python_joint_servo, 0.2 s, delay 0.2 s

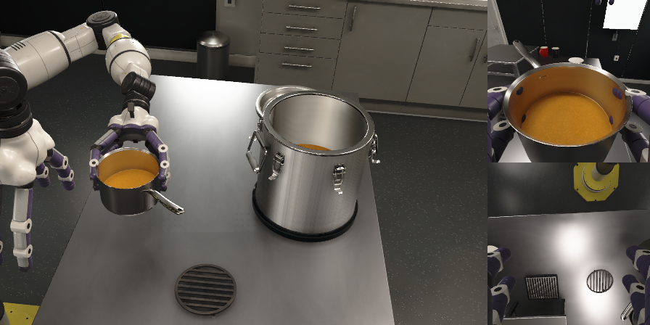R joints 158 35 -128 88 140 -103 -50, 565 -355 458, 0 0 -100, 0 100 0, 202, tips 29 -117 235, 29 116 235, -29 116 235, -29 -116 235. L joints 103 52 -95 116 -41 26 -132, 647 11 260, 15 -94 -31, -99 -16 0, 161, tips 29 91 235, 29 -95 236, -29 -95 234, -29 92 235. Torso joints 552. Camera 1052 -1107 1294, -5 77 -64, 99 11 5
right.servo_j([2.765, 0.617, -2.233, 1.537, 2.450, -1.794, -0.877])
right.gripper.move(0.202)
right.move_thumb(0.029, -0.117, 0.235)
right.move_index(0.029, 0.116, 0.235)
right.move_middle(-0.029, 0.116, 0.235)
right.move_ring(-0.029, -0.116, 0.235)
left.servo_j([1.802, 0.903, -1.651, 2.021, -0.707, 0.453, -2.302])
left.gripper.move(0.161)
left.move_thumb(0.029, 0.091, 0.235)
left.move_index(0.029, -0.095, 0.236)
left.move_middle(-0.029, -0.095, 0.234)
left.move_ring(-0.029, 0.092, 0.235)
torso.move(0.552)

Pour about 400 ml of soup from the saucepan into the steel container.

right.servo_j([2.766, 0.617, -2.233, 1.537, 2.450, -1.796, -0.877])
left.servo_j([1.931, 0.935, -1.694, 1.929, -0.715, 0.478, -2.207])
left.gripper.move(0.146)
left.move_thumb(0.029, 0.068, 0.236)
left.move_index(0.029, -0.062, 0.238)
left.move_middle(-0.029, -0.056, 0.236)
left.move_ring(-0.029, 0.054, 0.235)
torso.move(0.551)
